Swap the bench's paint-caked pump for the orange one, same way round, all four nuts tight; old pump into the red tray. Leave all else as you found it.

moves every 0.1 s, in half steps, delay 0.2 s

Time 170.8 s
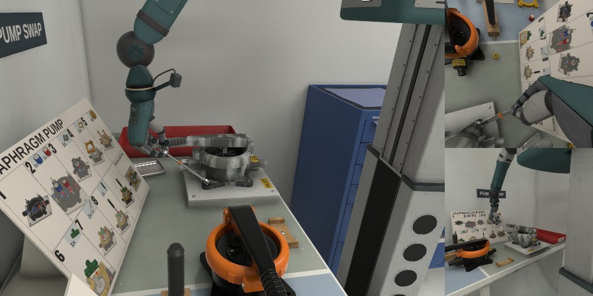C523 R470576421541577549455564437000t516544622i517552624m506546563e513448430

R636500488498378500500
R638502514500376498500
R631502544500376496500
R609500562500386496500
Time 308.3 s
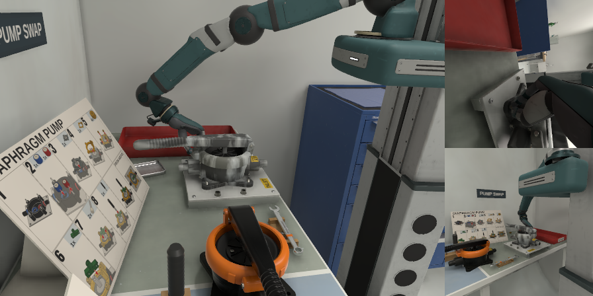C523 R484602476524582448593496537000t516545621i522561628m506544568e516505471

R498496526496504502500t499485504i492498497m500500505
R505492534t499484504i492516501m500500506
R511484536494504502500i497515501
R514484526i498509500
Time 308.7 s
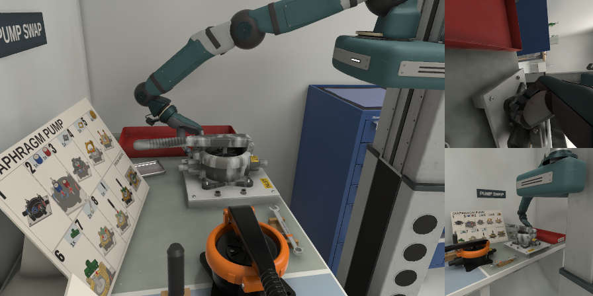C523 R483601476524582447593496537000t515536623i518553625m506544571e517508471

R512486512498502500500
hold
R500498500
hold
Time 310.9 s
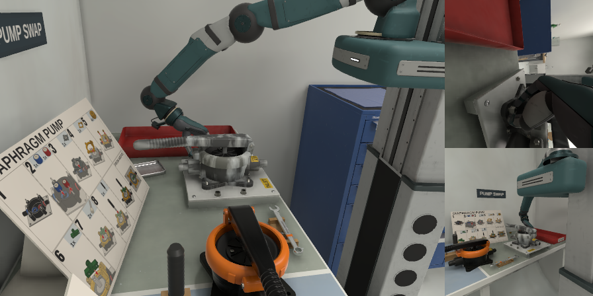C523 R488603476526579444592497539012t515528624i516565625m506544574e516504472

Rt501503500i500499500
Rt501507499i500495499m500500498
Rt501503500i500499500m500499500
Rt500505499i500496499m500500499
R500498500t501507498i501495499m500500497
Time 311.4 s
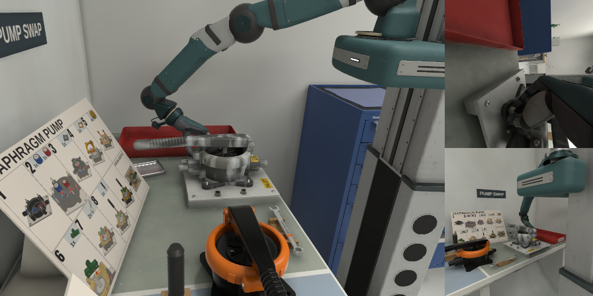C523 R488603476526579444592497539009t515530624i516564625m506544574e516504472

Rt501509497i501493498m500500497
Rm500500497
Rt500508498i500495499m500500497
Rm500500497
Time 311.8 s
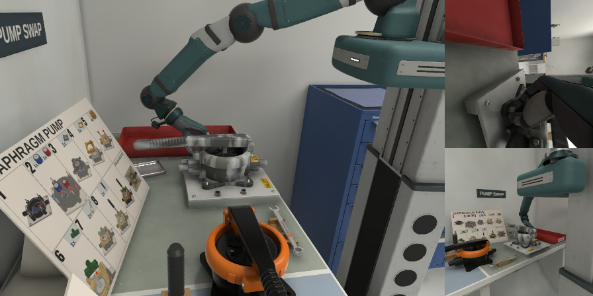C523 R488603476526579444592497539003t516534624i516559624m506544571e516504472

Rm500500497
Rt500509498m500500497
R502498500t500510497i501495498m500500497
Rm500500497
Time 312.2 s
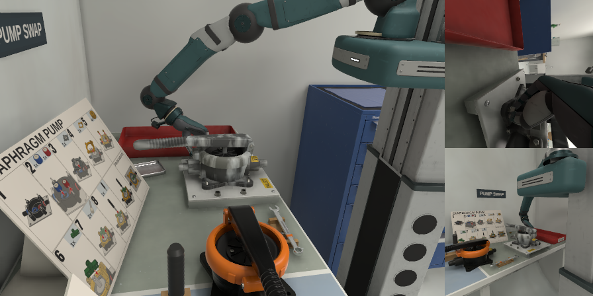C523 R488603476526579444592497539002t516534624i516558624m506544568e516504472

Rm500500497
Rm500501498
Rm500501498
hold
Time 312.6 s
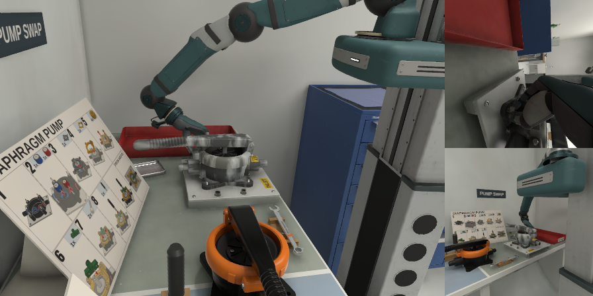C523 R488603476526579444592497539002t515534624i516558624m507544564e516504473

R502498500
R502496500
R502492500
R500488500
R498490500
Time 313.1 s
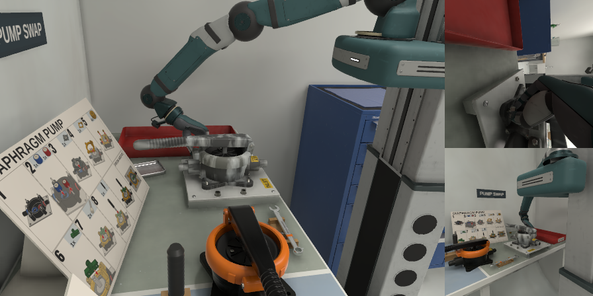C523 R488602476526579444592497539002t515535623i516559624m507545563e516503473

R498494500t501508498i501493498
hold
hold
hold
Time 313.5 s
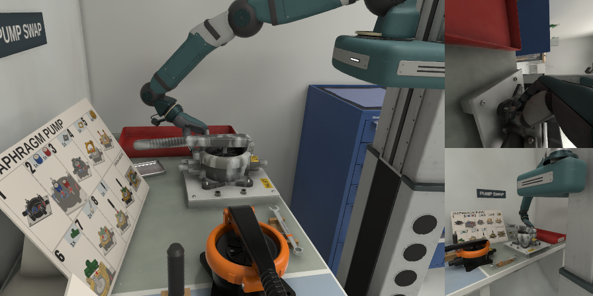C523 R488601476526579444592497539002t515536623i516559624m507545563e515501473

R502500516500504498500
R505502532500508498500
R511508544500510500500
R515516544500512500500
R519522536500510500500
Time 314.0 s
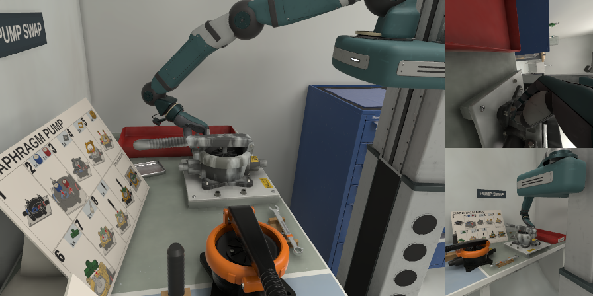C523 R488601478526579444593496537002t515536624i516559624m507545563e516503475

R518526524500508500500
R510524512
R504522504
hold
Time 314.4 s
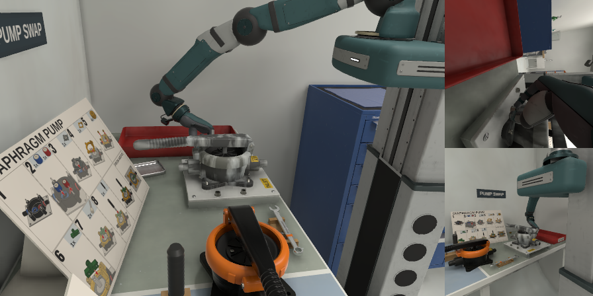C523 R492605486521578442595496530002t515536624i516559624m507545563e519507480

hold
hold
Rt501504499i500496499
Rt499500500i500499500
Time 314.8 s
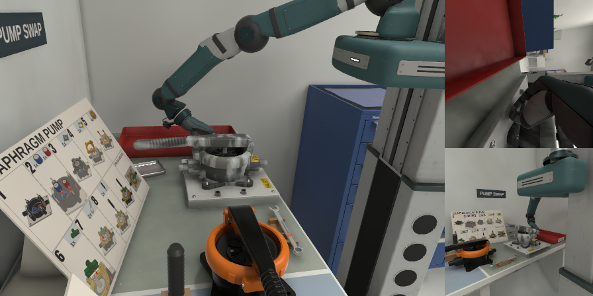C523 R492607487521578441596496529002t515536624i516559624m507545563e521511480

Rt500498500i500502500
R500498500t500496500i500504500
Rt500496500i500504500
Rt500495500m500500501
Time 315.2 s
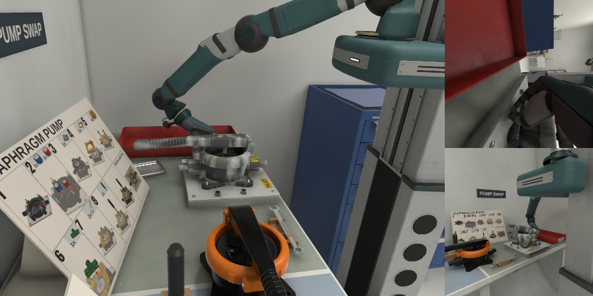C523 R492607487521578442596496529004t514534624i516560625m507545563e521511480

Rt501495500i500502500m500499505
R500498500i500502500m500499506
R500492500i499502501m500499504
R500486500t500498501m500500506
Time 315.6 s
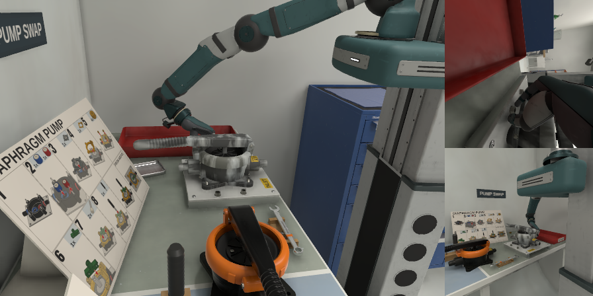C523 R492607487521578442596496529010t515529624i516564625m507545564e520510480

R500478500m500500505
R500476500m500500505
R500482500i500501500
R500492500
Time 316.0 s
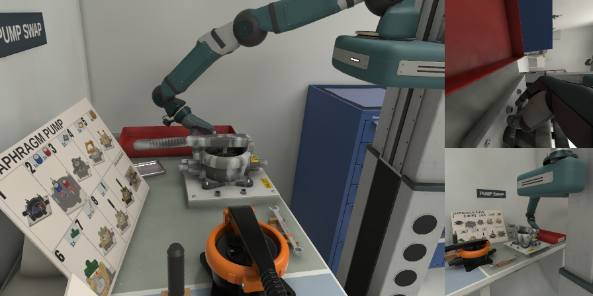C523 R492605487521578442596496529014t515527624i515567626m507543570e519506481

Rm499500501
hold
R498496500
R494476504498498502500
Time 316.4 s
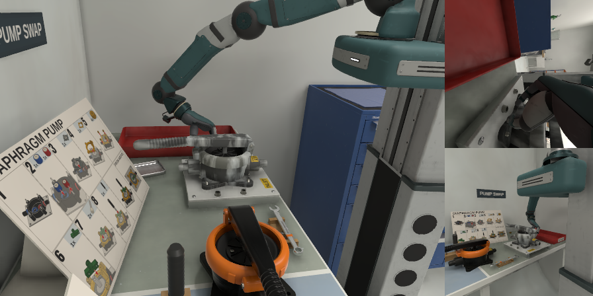C523 R492602487521578442596496529015t515526625i515568626m506543574e518503481

R490456510492494510500t500496500i500504500
R494446514477478532500
R502446514463456553500t500496500i500504500
R508448512459442565500t500494500i500505500
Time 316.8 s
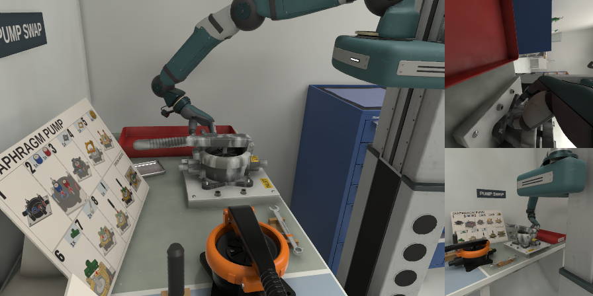C523 R491597488519577439595503532017t515524625i515569626m506543574e517497482

R508452510465434567500t500496500
R506454508471428563500t500492500i500508500
R504452506479422560500t500496500i499503500
R504452504485420558500t501491500i500508500
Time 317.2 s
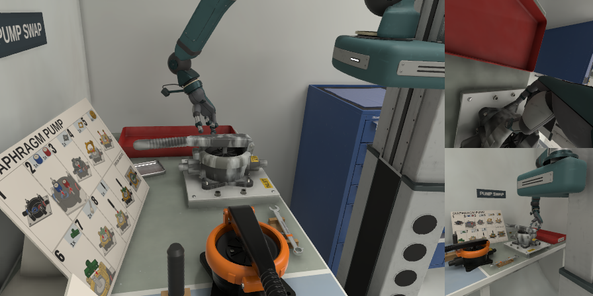C523 R492586490515566426562552559026t515519625i515575626m506543574e519468486

R504452502493418554500t500496500i500503500
R504452496497414548500t500491500i500509500
R504454490503410544500t500496500i500504500
R506462478505406536500t500491500i500509500
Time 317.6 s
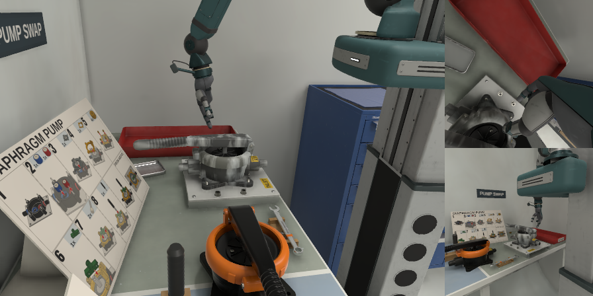C523 R494576491531568433496571570037t515511625i515582626m506543574e525448486

R507472466504404526500
R507482452502402514500t500493499i500507499
R507490442502402508500t500493499i500506499
R511494432500402504500
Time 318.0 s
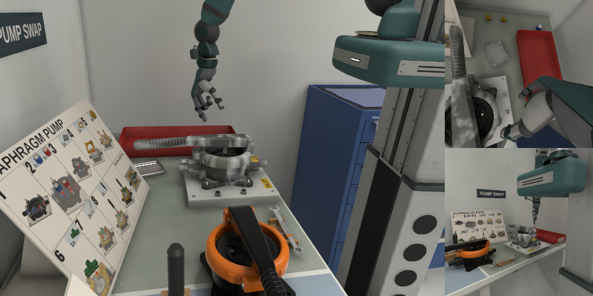C523 R496569487550579463438562548050t515503625i515591626m506543574e531435479

R515496426500400500500t500495500i500505500
R515498426500400498500
R515500426500400498500t500496500i500503500
R519500428500402500500i500502500
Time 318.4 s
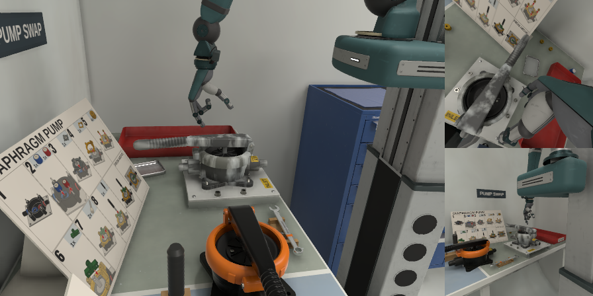C523 R498568474560580505420560494060t515496624i515598625m506543574e530431469

R523500428500402500500t500496500i500504500
R525498428500400500500
R525498430500400500500t500496499i500504499
R525498432500402498500
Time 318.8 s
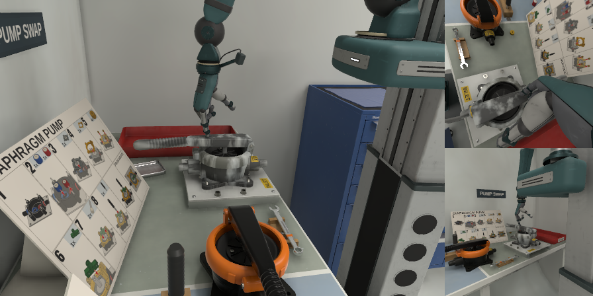C523 R502568461542580543444560443066t515492624i515602625m506543574e529429457

R525498438500404498500t500497499i500502499
R521500450500422500500
R515500466500446500500
R508500484500472500500
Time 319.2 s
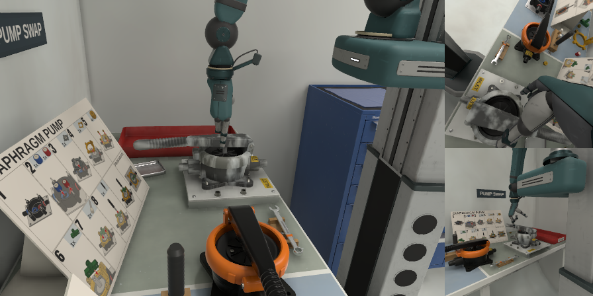C523 R505568448505580560494560420071t515488623i515605624m506543574e531426444

hold
hold
hold
hold
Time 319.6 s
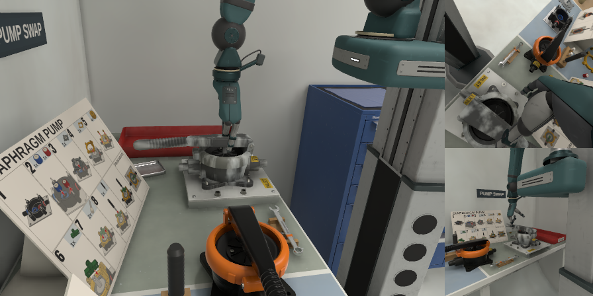C523 R506568445494580560508560421072t515488623i515605623m506543574e533425440

hold
R500500498
hold
hold
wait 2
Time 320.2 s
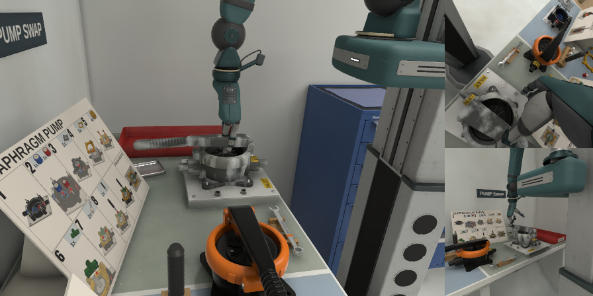C523 R506568444494580560508560421072t515488623i515605623m506543574e533425440

hold
Ri501501500m500500501
Ri502501501m500501514
Ri504500501m499516536
Ri505499501m498547547
Rm499559536
Rm500547515
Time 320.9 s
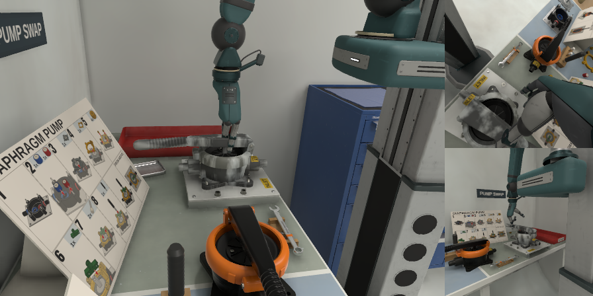C523 R506568444494580560508560421073t515488623i517606624m505544590e533425440

Ri501500500m500521501
Rm500509499
Rm500504500
hold
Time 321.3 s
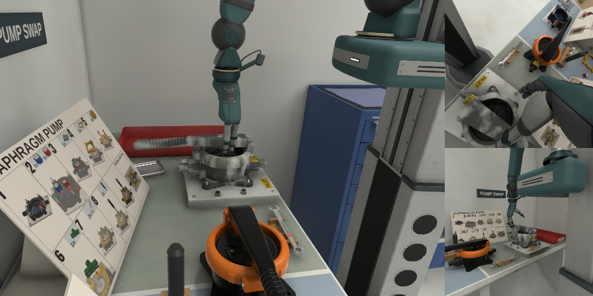C523 R506568444494580560508560421096t515488623i521605624m504602625e533425440

hold
R500504500t500502501i500499500m500498500
R500520502t500517501i500488500m500488500
R498540502i500489500m500488500
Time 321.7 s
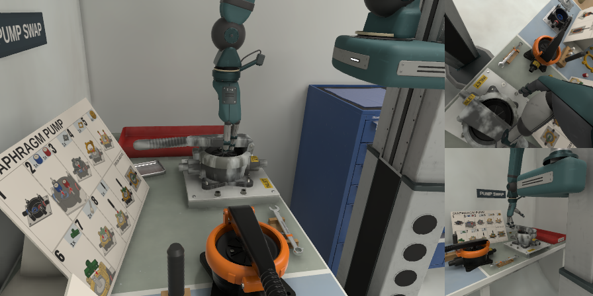C523 R506568444494580560508560421096t515488623i521604625m504606625e533425440

R500558502t501512501i500491499m500488500
R500566500t501505500i500491499m500488500
R500560500t500506499i500488500m500488500
R500548500t500500498i500487500m500488500
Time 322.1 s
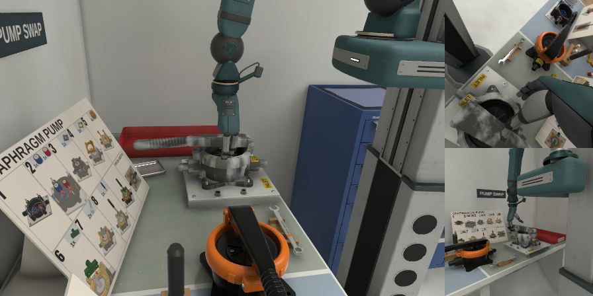C523 R506577445494580560508560421073t515504627i521591625m504593625e528431440

R500540500t500507499i500494500m500490500
R500538500t500510500i500495500m500495500
R500536500m500496500
R500534500t500501500i500496500
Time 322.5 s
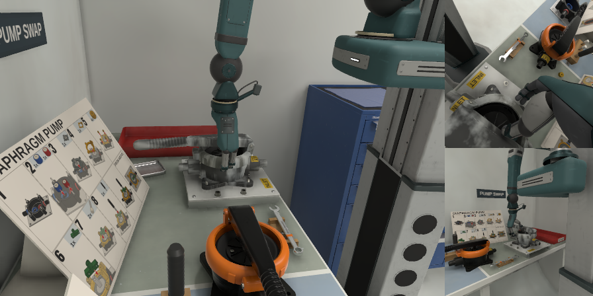C523 R506587445494580560508560421055t515509625i521579625m504579625e522440439

R500520500t500503500i500494500m500496500
R502508500t500501500i500499500m499500500
Rt500506499i500498500m500499500
Rt500502500i500503500m500501500
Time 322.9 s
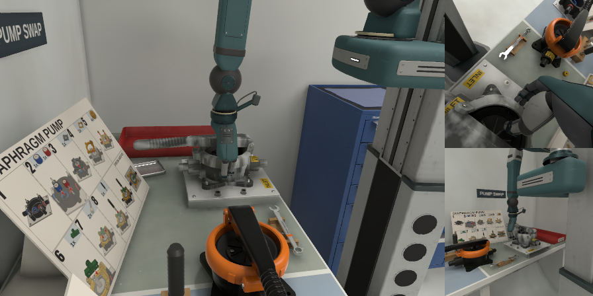C523 R506593445494580560508560421045t515515625i521573625m504575625e519446438

Rt500505500i500495500m500495500
Rt500504500
Rt500505500m500495500
Rt500505500i500495500m500495500
